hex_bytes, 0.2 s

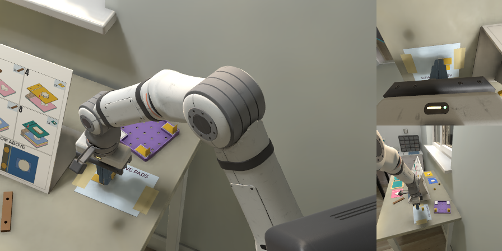R -109 1109 771, 0 100 0, -91 0 41, 0. Camera 1933, 5 76 64, 100 -7 0

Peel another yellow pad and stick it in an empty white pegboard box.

6348697367FF800905FFF
